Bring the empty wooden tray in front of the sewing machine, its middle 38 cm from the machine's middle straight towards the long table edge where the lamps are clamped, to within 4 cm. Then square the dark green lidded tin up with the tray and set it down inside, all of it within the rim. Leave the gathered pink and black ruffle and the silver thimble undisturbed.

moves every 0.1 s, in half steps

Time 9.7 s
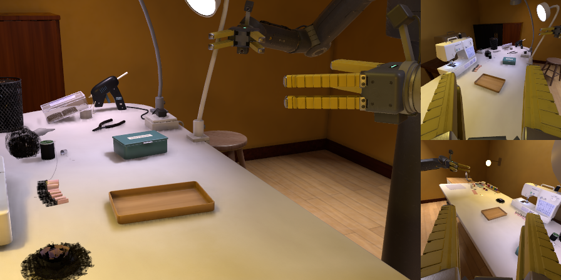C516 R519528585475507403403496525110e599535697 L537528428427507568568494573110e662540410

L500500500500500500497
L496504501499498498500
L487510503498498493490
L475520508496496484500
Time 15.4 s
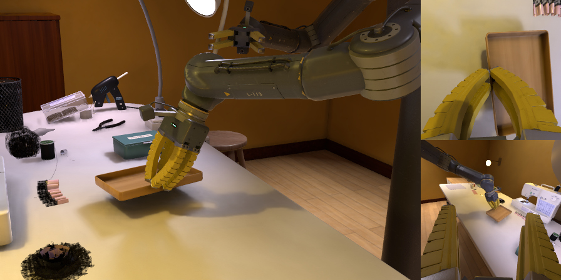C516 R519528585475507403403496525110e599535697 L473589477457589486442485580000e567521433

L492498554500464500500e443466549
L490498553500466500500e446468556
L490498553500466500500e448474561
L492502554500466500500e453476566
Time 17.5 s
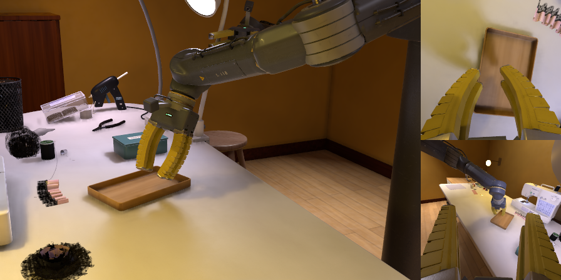C516 R519528585475507403403496525110e599535697 L469590495465589471416484552036e549511456

L497496472500524500500e504472462
L497498466500530500500e509470453
L497508464501530498500e514480456
L498518470501526498500e515496469
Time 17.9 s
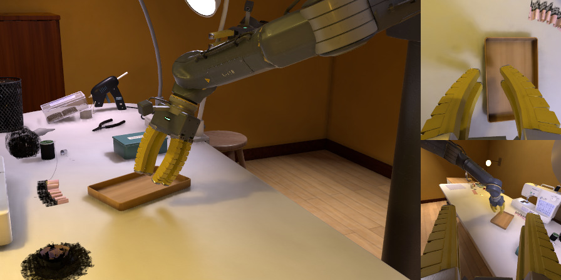C516 R519528585475507403403496525110e599535697 L469590488461589477427485567036e551506447

L498530483e511514489
L500538494502504501500e505520505
L499538502e499512512
L500530500e494502513
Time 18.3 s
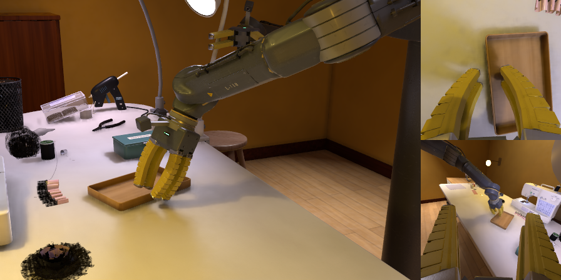C516 R519528585475507403403496525110e599535697 L469598486459589481431484571036e552508447

hold
L500504500500500500464
hold
hold
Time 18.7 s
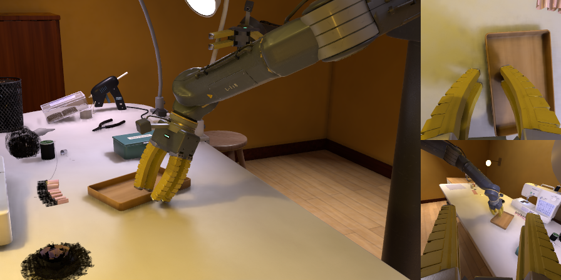C516 R519528585475507403403496525110e599535697 L469599486460589481431485571036e552508448

hold
hold
hold
L500502500
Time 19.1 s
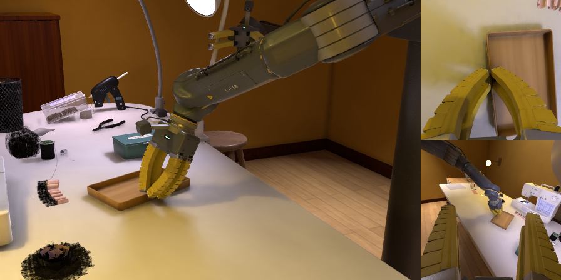C516 R519528585475507403403496525110e599535697 L469599486460589481431485571002e552508448

hold
hold
hold
L499486502500498500500
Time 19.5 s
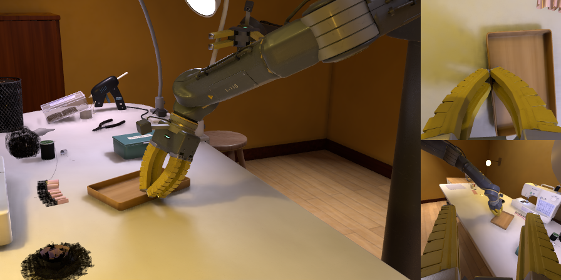C516 R519528585475507403403496525110e599535697 L469599487460589481431484571000e552508448

L500472506500494500500
L499466520500482500500
L501474534500472500500e473476538
L503486542500468500500e466474557
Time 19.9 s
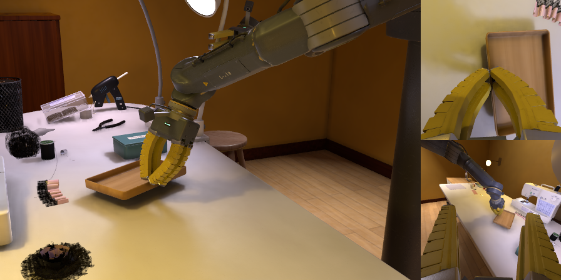C516 R519528585475507403403496525110e599535697 L469593490462589476423484562000e548504451

L503496542500466500500e468480564
L503512536500470500500e475492564
L500522529500476500500
L500528515
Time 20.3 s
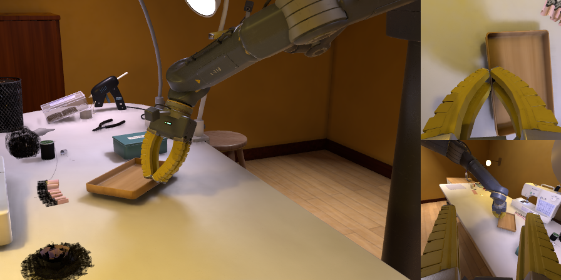C516 R519528585475507403403496525110e599535697 L469596499469589468411485543000e543503464

L501528504500496500500
L500516500
hold
hold
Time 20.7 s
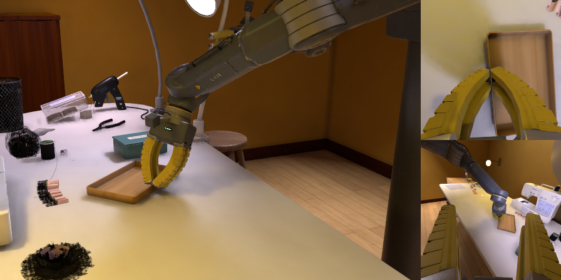C516 R519528585475507403403496525110e599535697 L469599499469589467411485542000e543505466

L500502500500500500520
hold
hold
hold
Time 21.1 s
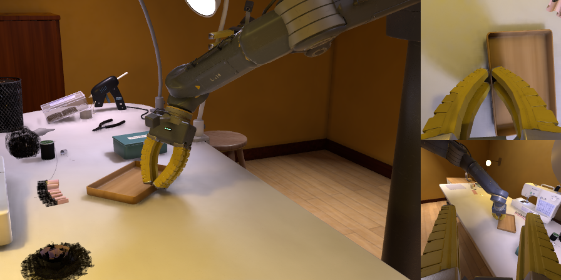C516 R519528585475507403403496525110e599535697 L469599499469589467411485542012e543505466

hold
hold
R501502498 L502502499
R504512486504500501500 L502486499
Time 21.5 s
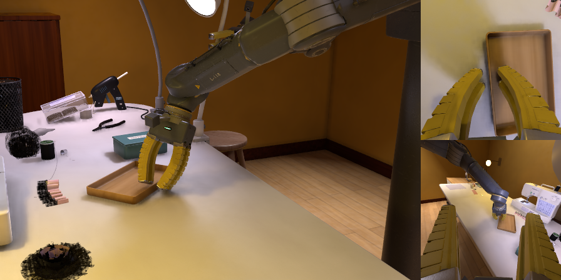C516 R519529584475507404403496525110e599535697 L469598499469589467411485542026e543505467

R505528472508498502500 L503464497500500500508
R509548453513498506500 L509436490
R507566436519500507500 L522418481499500498515
R499574425521502508500e460522464 L543420462497500495500
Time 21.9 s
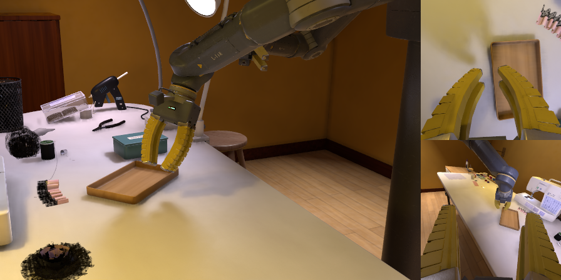C516 R520540573475517405403489523110e595537694 L473584496469589467411485543032e543496459

R488576422523504506500e455532451 L560432448496500493522
R471574424523510506500e457542437 L571440438496500491500
R452572431524516504500e463552422 L575442437497500489506
R434566439522520502500e471562407 L575444435497498489500
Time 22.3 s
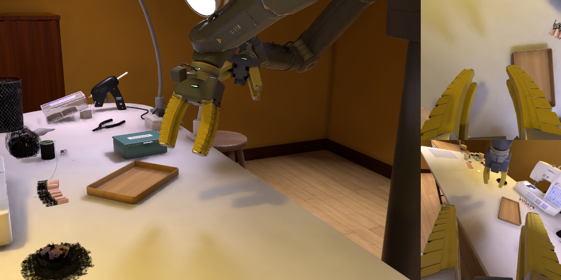C516 R513556557467530411406481528110e586547680 L488571483474590465410491543057e548483442

R419558447521526499500 L575444437495498488506
R407550460521530497500e486566384 L572446439494500490500
R399542475520534495500e497572365 L567450444496500491500
R395536488517536490500e505570350 L551462456498498491500
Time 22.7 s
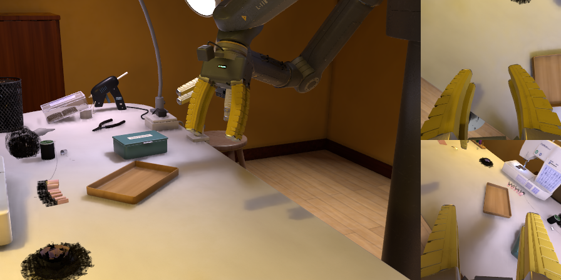C516 R495565549453541422412479542110e582561655 L501561472479590463410497544064e556472428

R398534501516536486500e502556345 L535474470498498493500
R401530515517536484500e496538346 L519488484
R407524522515536481500e493524343
R415522531512534478500e486508343 L500500500
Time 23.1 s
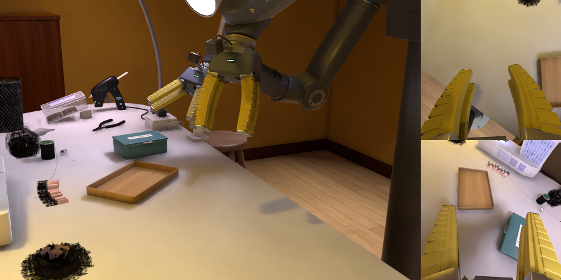C516 R472571551441556443424484563110e580569623 L506558468482590462410500543064e559469424

R421524539513532476500e478490351
R431524548511530474500e468476365
R440522554510530472500e460462381
R451522559508526469500e454454403
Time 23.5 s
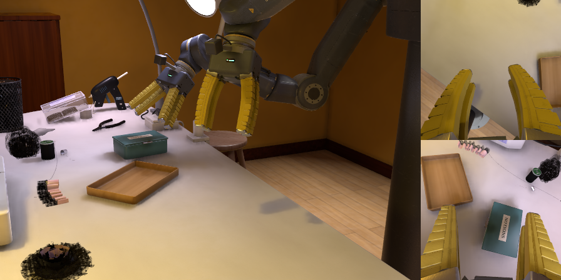C516 R459575560442569457434492575110e573564596 L506558468482590461410500543064e559469424

R462522556508522471500e451450422
R473518547506516477500e461458446
R485512533505510483500e472468467
R493508519503506490500e485484486
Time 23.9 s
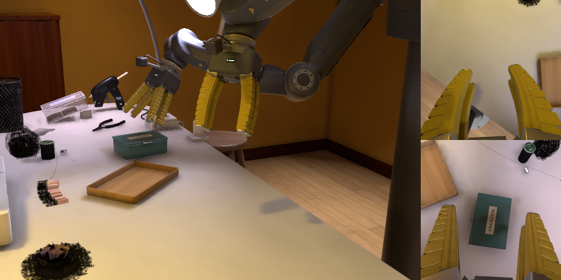C516 R452579569451580466443500582110e564555584 L506558468482590461410500543064e559469424

hold
hold
hold
R499516498502500499500
